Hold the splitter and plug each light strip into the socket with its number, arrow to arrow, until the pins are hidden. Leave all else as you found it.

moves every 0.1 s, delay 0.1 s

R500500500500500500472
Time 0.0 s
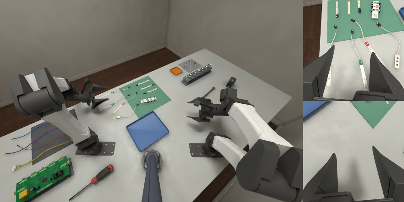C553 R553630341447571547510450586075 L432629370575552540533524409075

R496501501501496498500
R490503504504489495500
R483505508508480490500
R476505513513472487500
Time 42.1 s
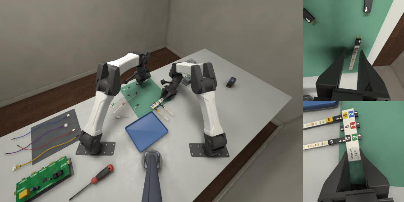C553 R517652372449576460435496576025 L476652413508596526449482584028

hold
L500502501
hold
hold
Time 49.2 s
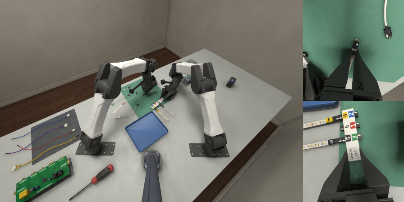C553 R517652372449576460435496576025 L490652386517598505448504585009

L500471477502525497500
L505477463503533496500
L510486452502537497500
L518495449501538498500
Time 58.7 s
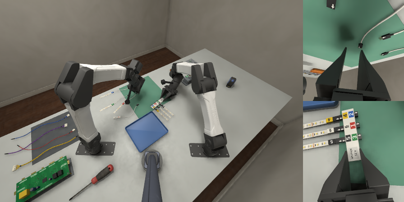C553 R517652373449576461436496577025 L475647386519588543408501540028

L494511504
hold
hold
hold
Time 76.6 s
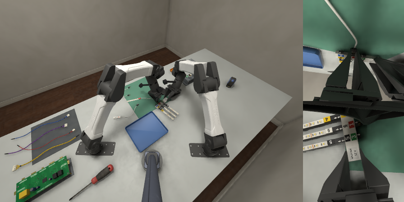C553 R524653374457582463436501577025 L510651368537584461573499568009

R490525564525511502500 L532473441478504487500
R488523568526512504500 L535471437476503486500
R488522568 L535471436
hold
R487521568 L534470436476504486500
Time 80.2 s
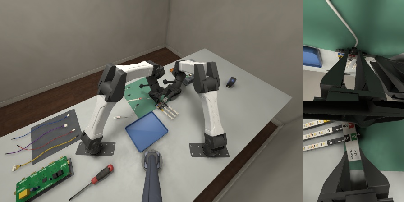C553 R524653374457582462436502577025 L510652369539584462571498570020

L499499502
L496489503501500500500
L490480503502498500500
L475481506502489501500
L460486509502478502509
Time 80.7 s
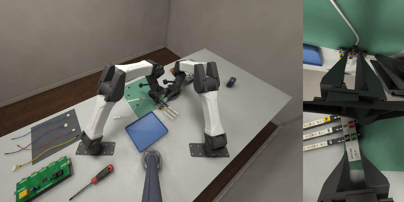C553 R524653374457582462436502577025 L508648370539584463570499572020

L448493511501468503500
L446497513501463502500
L444497514501461502500
L444495514500461501500
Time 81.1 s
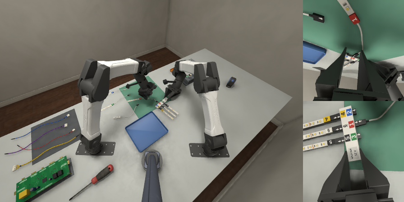C553 R524653374457582462436502577025 L491647374547586480539500592029

L444494515499461500500
L446494517499463499500
L453496517500469499500
L462499516500476499500
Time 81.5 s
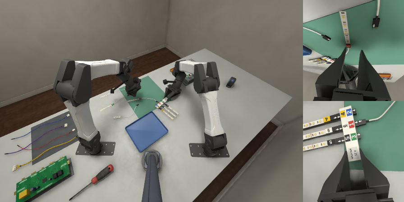C553 R524653374457582462436502577025 L470646381551586505488502599029

L475507509499485500500
L486512503498492500500
L494511499
hold
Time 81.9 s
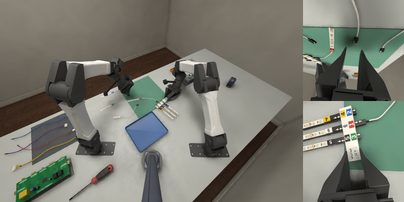C553 R524653374457582462436502577025 L459648384549586515466503594029

L498506499
hold
L499506499
L500508500499499500500
L501512500499499499495
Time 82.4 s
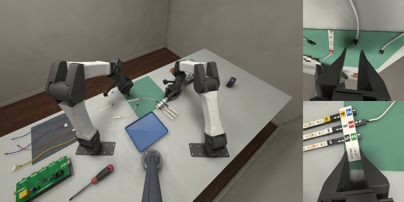C553 R524653374457582462436502577025 L459648385549586515466503594029

L501515500
L501516499
L500514499
L500512499
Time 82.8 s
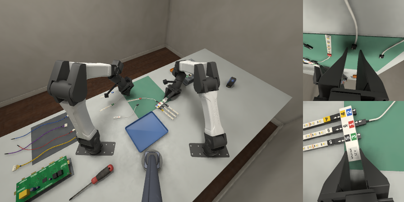C553 R524653374457582462436502577025 L460652385550585516465503594024

L500510499
L500509498
L500510498499500499476
hold
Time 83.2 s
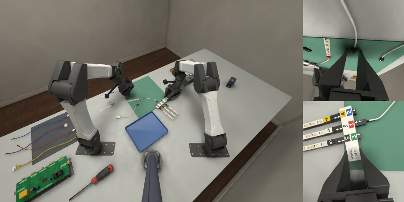C553 R524653374457582462436502577025 L459653386550585516465503594018

hold
L500510496
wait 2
L503491501500501500500
L510474504501504500500
L526468504501512500500
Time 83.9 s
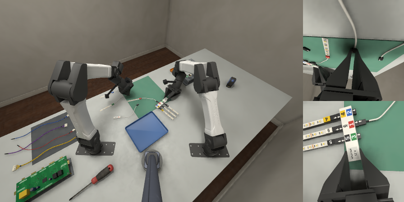C553 R524653374457582462436502577025 L460652386551585516466503594009

L543470503501522500500
L555480500501531500500
L560490497501537500500
L561503494500541500500
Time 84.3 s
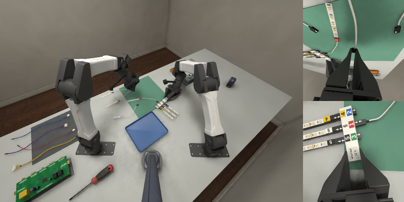C553 R524653374457582462436502577025 L474642387553585504490501599009

L560513492499541500500
L559520488499541499500
L557523484499538498500
L549521480498532498500
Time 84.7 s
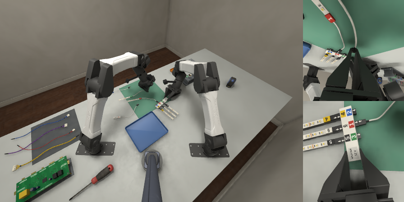C553 R525653374457582462436502577025 L499646384546585474550499587009

L539517479498523499500
L526509481499513499500
L520502485501506498500
hold
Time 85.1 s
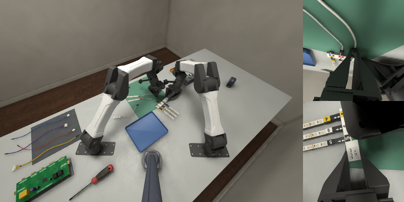C553 R525653374457582462435502576025 L511650378539584463570499571009

L508499493
R502499503501501499500
hold
L502495500
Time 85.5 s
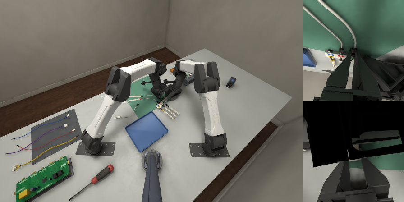C553 R525653374457582462436502577025 L514651376538584462571499570009

hold
L502496500
L503500498498500498500
L505504497496501498500
L506505496
L505506497498501498500
hold
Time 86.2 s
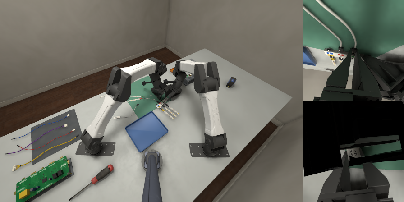C553 R525653374457582462436502577025 L515651375539583460572499569009

hold
hold
L500503499498500500500
L499503499497500500500
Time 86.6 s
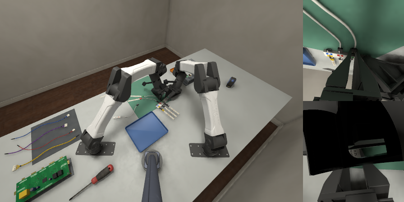C553 R525653374457582462436502577025 L515652375540582460572500570009

L500503499
hold
L500503501499500499500
hold
R501499503 L501503499
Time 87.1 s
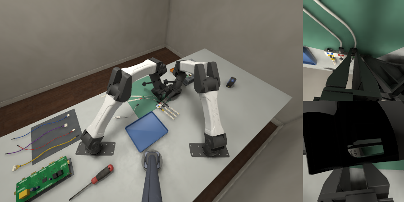C553 R525653374457582462436502577025 L515652375540582459572500569009

R501499508504502500500 L509499490497501497500
R501501518508503500500 L517495481495502494500
R500513541517505500500 L525491469492504492500
R500523564527508500500 L533487456489506489500
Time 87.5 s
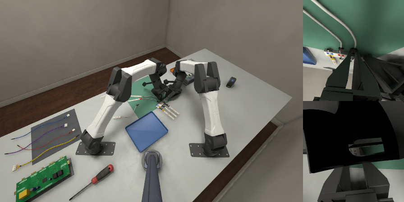C553 R526653374457582463436501577025 L516652374541581458572500569009

R500528580534510501500 L540485448486507488500
R500530591538512501500 L545483440484508486500
R499530593539512501500 L546482439483509486500
hold
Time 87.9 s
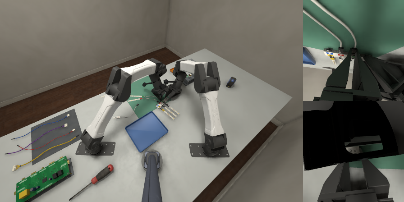C553 R526654375457583464436501577025 L517651373542580458572499569009

hold
R496527597540513503500 L549480436482509486500
R493525600542513504500 L552479432480510486500
R493525601542513504500 L551479431
hold
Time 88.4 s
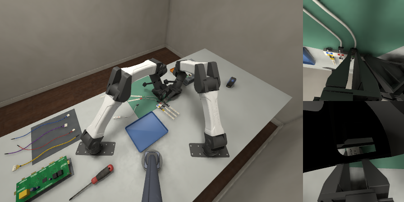C553 R526653375457583464436500577025 L518651372540581457573500568009

L548479434
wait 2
R496523582534511503500 L540482446484507487500
R498522569529509501500 L534485454487507488500
R499527583535511501500 L542482444485508486500
R499532601542513502500 L550479432481510483500
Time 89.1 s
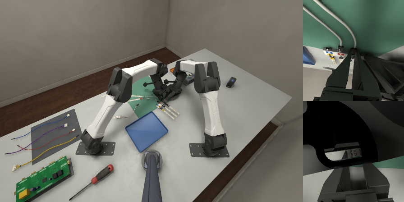C553 R526653375457583464436501577025 L518651372540581458573499568009

R499532605543514502500 L551478429480510483500
L551478430
R498531604
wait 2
R497521573530509502500 L533485452486507488500
R497511543517505501500 L517491473492504494500
R500506520508502499500 L504496489496501498500
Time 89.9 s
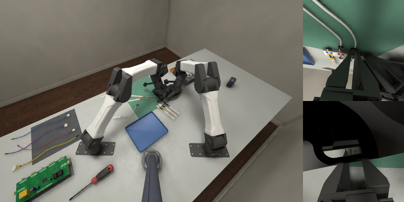C553 R526653375457583464436500577025 L518651372541581458573498568009

R502503502501500498500 L493500500499499502500
R503503498499500498500 L490500503499498502500
R504505497 L490500503499498503500
R504505497499500498500 L491500502
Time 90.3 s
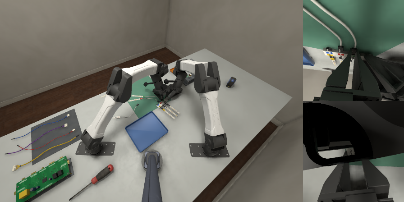C553 R526653375458583463436502577025 L517652374540582460572498569009

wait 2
R503501500501500498500 L497499501500500501500
R501498502 L499500500500500500511
R501498502501500499500 L499500499
L499500499
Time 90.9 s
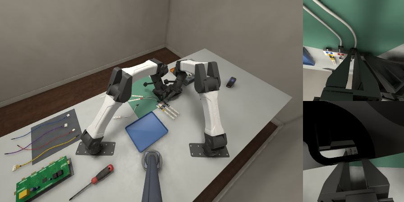C553 R526652374458582462436502577025 L517652374540582460573498569020

hold
L499498498
L503490492500500500500
L502481485501499500500
L488478481501496500500
